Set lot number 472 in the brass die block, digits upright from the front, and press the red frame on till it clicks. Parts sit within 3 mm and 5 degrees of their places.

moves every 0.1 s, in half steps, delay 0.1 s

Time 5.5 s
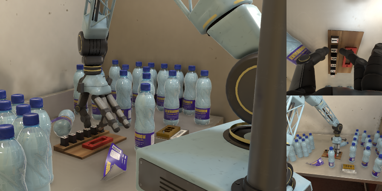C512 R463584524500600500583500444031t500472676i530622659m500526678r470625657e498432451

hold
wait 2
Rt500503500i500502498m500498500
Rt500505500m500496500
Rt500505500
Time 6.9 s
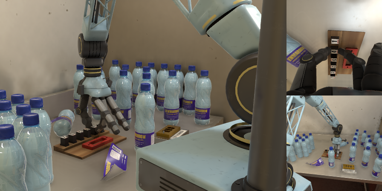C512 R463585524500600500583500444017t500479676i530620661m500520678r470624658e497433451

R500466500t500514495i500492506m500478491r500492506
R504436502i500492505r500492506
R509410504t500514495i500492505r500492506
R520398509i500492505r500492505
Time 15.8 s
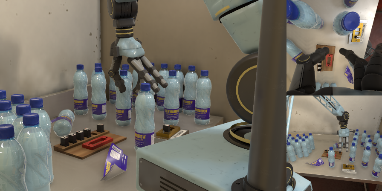C512 R490553534509599509586497449031t500472676i530624657m500526678r470625657e518415438

R396532478510502498500
R402530460511502496500e444522473
R408530441511502496500
R415528429511504496500
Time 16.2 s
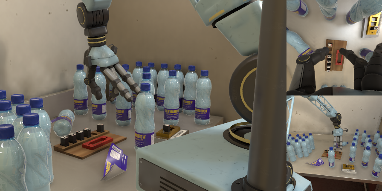C512 R467560527512598516585498447031t500472676i530624657m500526678r470625657e502422434

R427528419510504498500
R434528413508502497500
R444528416506502496500
R448526424
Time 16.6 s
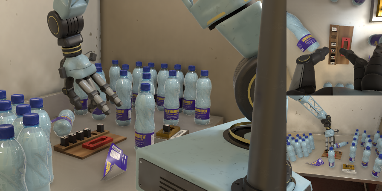C512 R454565510515597522583500445031t500472676i530624657m500526678r470625657e493425421

R450530430503500499500e460520443
R455538434e452530437
R464544444e449536442
R477546468e454536462
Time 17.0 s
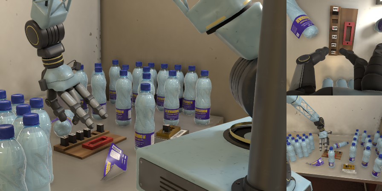C512 R444573497515596523583500445031t500472676i530624657m500526678r470625657e484430410

R493534490e467526481
R501518498500500500500e484514493
R501504498
hold
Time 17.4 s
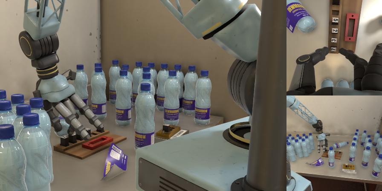C512 R444577495515596523583500445031t500472676i530624657m500526678r470625657e480434407

hold
R499512502e487512494
R497526501e473526488
R497534501e466534483
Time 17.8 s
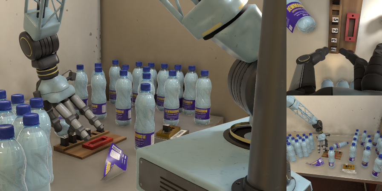C512 R444579495515596523583500445031t500472676i530624657m500526678r470625657e479434407

R498532499e469532482
R500524500e475526482
R500516500e482518487
R500508500e490510493
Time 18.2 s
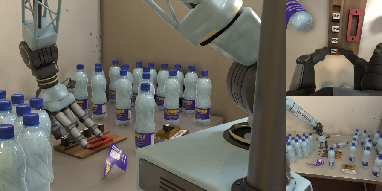C512 R443585496515596523583500445031t500472676i530624657m500526678r470625657e472442403

hold
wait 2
Rt500501500m500498500
Rt500505500m500495500
hold
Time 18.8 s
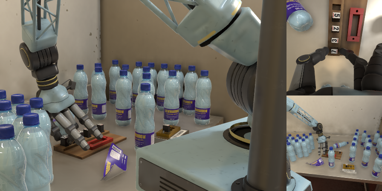C512 R443585495515596523583500445029t500473676i530624657m500525678r470625657e472442402

Rm500495500
Rt500505500m500495500
Rm500495500
Rt500504500m500495500
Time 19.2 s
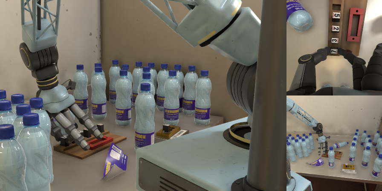C512 R443585495515596523583500445018t500478676i530624657m500520679r470625657e472442402

Rt500502499m500495498r500499501
Rt500507497i500497503m500487495r500494505
Rt500512495i500493506m500480491r500493506
R500496500t500514495i500491508m500479491r500492506
R500474500t500514495i500492507m500479491r500492506e502498477
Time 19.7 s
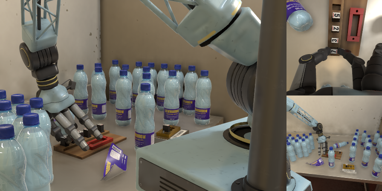C512 R443585495515596523583500445016t500479675i530622660m500518678r470620661e472442402

R502446501i500492506r500492506e503498455
R504414502i500493505r500492505e517484446
R507392503i500495504r500492505e536466459
R515382507i500494504r500492505
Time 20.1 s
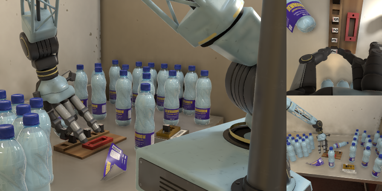C512 R443576495515596523584500445015t500479675i530612668m500518678r470611667e473440396

R525382509i500496502r500492505
R538388513500498500500i500499501r500492505
R551394518r500492504
R567404526501498498500
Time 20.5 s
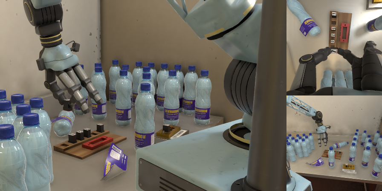C512 R449550497514596523584501446015t500479675i530603673m500518678r470601674e489427391

R578416531499496497500
R592432535r500497501
R603446539
R609464540501498498500
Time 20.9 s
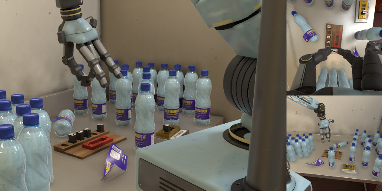C512 R465534504514596523585500447015t500479675i530606672m500518678r470595676e503417394

R609478540501496498500
R613492542501496498500
R615500542500496500500
R613510542e549478537
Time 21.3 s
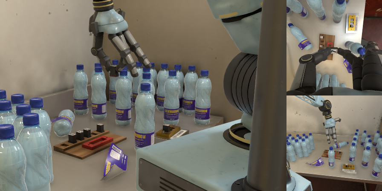C512 R485530511514596524586500449015t500479675i530606672m500518678r470594676e512412398

R611520541501498498500e539482539
R607534539501498498500e525490542
R601548539501496498500e508500545
R592564535e473514545
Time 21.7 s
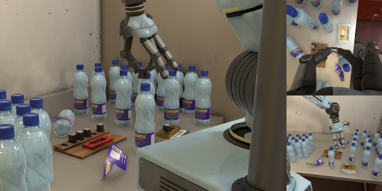C512 R507534519513596524587500451015t500479675i530606672m500518678r470594676e521408406

R581580530500498500500e439530547
R562596523500498500500e416544555
R546606519e417550564
R532608512e439544569
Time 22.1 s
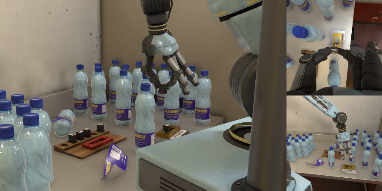C512 R525552526513596524588500453015t500479675i530606672m500518678r470594676e508416420

R519602506e464534571
R508582501
R503560499
R499534497502498501500
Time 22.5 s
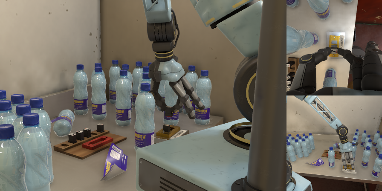C512 R528570527513596524588500453015t500479675i530606672m500518678r470594676e502422432

hold
hold
hold
hold
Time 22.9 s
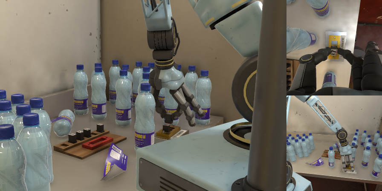C512 R528573527513596525589500454015t500479675i530606672m500518678r470594676e503422433

R499502502498502499500
R501504503497502497500
R499508502498500495500
R500510500
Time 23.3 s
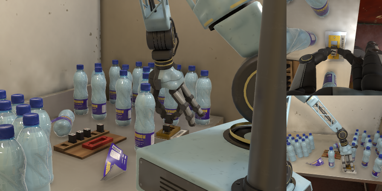C512 R528574527515596523588498453015t500479675i530606672m500518678r470594676e500424434

R501512498
R503512499
R500510500
R500510500
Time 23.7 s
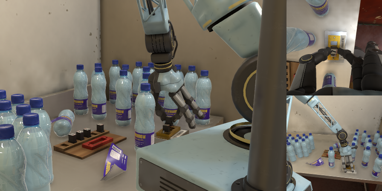C512 R529576527515596523589497454015t500479675i530606672m500518678r470594676e499424435

R500510500
R500510500
R500510500
R500510500
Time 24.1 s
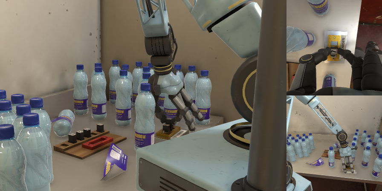C512 R528578527515596523589497454015t500479675i530606672m500518678r470594676e499425437

R500510500
R500508500
R500506500
R500504500
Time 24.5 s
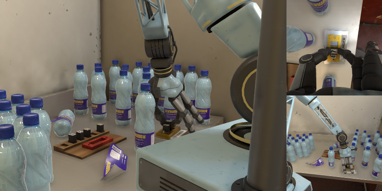C512 R528580527515596523589497454015t500479675i530606672m500518678r470594676e499426438

R500506500
R500508500
R500510500
R500510500
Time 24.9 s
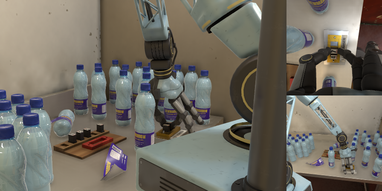C512 R528582527515596523589497454015t500479675i530606672m500518678r470594676e499426439

R500508500
hold
hold
R500500500
hold
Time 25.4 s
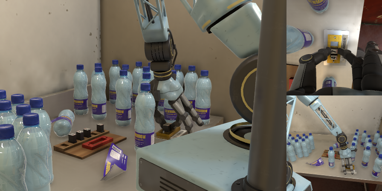C512 R528582527515596523589498454015t500480675i530606672m500518678r470594676e499427440

hold
hold
R500500500
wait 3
Rt500509497i500501499m500485495
R500502500t500503499m500495499
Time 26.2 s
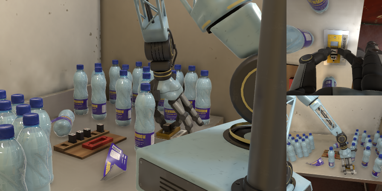C512 R528582527515596523589497454015t500480675i530606672m500518678r470594676e499427440

R502504501t500499500i500501500m500501500
hold
Rt500499500i500503498
Rt500499500m500500499
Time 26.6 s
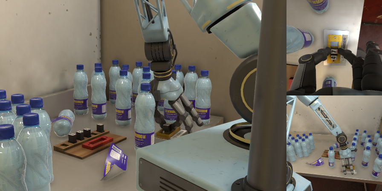C512 R528582527515596523589498454018t500479675i530606672m500520678r470594676e499427440

Rt500496500i500499501m500503499
Rt500492501i500507495m500506500r500511494
Rt500491501i500511492m500507500r500517491
Rt500495501i500512491m500504501r500517491
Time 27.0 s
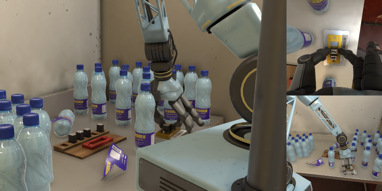C512 R529583527515596523589497454028t500473676i530609669m500525678r470603672e499427440

Rt500499500i500509493r500516490
Rr500514489
R500494500i500505496r500511491
R500472500i500506495r500508494
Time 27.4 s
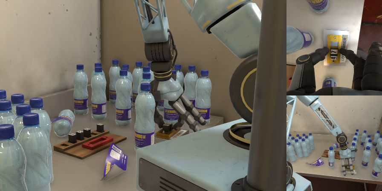C512 R529582527515596523589497454032t500471676i530615665m500527678r470620660e499427440

R498444499i500505496
R492416499i500505496
R484400497i500505496
R472396494i500505496e531462422
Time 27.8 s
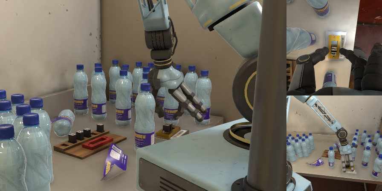C512 R527568527515596524589498454032t500472676i530621661m500527678r470625657e500422428

R461398489i500504496e542460427
R446404489e532470429
R432412485e511484431
R416422482i500504496
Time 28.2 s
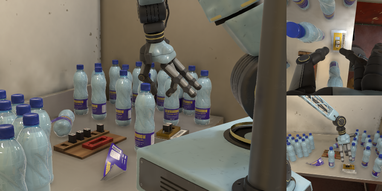C512 R517548525515596524589498454031t500472676i530621660m500527678r470624657e507415414

R409430479
R399442477
R391452475
R388462476497502501500
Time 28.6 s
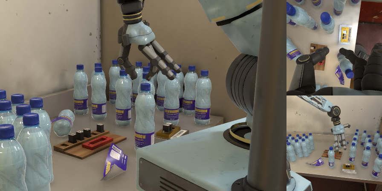C512 R498536520515596524588498453031t500472676i530621660m500527678r470624657e503416402

R388470476494504504500
R387486478489504506500
R385504477487504510500
R392530478484506511500
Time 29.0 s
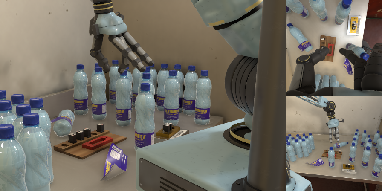C512 R475532515513598518587498451031t500472676i530621660m500526678r470624657e496421400

R402552478484506512500
R420576484485506513500
R435594488485506513500
R456608491486506511500
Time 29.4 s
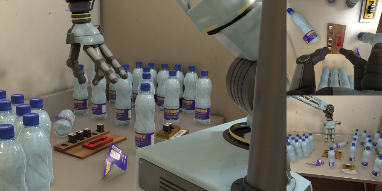C512 R458546511506600507585498447031t500472676i530621660m500526678r470624657e486428407

R469614495488506512500
R482614496491504511500
R490606498494502508500
R496588500
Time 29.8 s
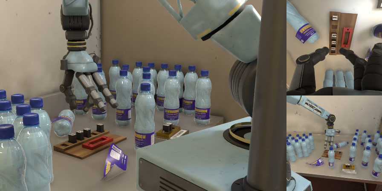C512 R453565510501600501583499445031t500472676i530621660m500526678r470624657e480434414

R498568499
R503538499
hold
R502502501
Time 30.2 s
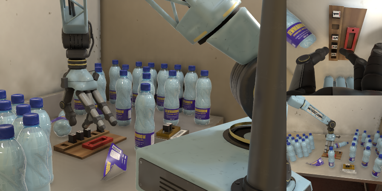C512 R453577510500600500583500445031t500472676i530621660m500526678r470624657e476440419

R500500500
hold
R500504500
R502516501
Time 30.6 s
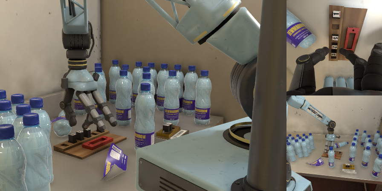C512 R453577510500600500583500445031t500472676i530621660m500526678r470624657e476440419

R504528502
R502534501
R500530500
R500522500
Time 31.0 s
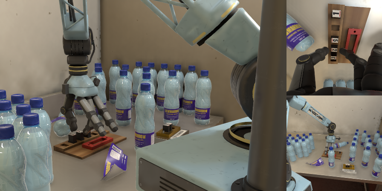C512 R453583510500600500583500445031t500472676i530621660m500526678r470624657e474442422

R500514500
hold
hold
hold
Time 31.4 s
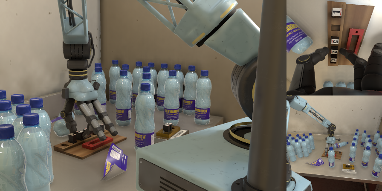C512 R453585510500600500583500445031t500472676i530621660m500526678r470624657e473443422

R502500501t500502500i500503497m500497500
Rt500505500m500494500
hold
Rt500504500m500494500
Rt500504500
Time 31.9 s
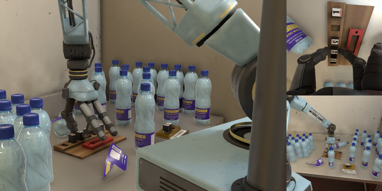C512 R453585510500600500583500445023t500475676i530620661m500521678r470624657e473443422

Rt500505499i500504497m500492497r500499501
Rt500513495i500500499m500479491r500495504
Rt500520492i500496503m500469485r500493506
R500496500t500518493i500492506m500473488r500493506
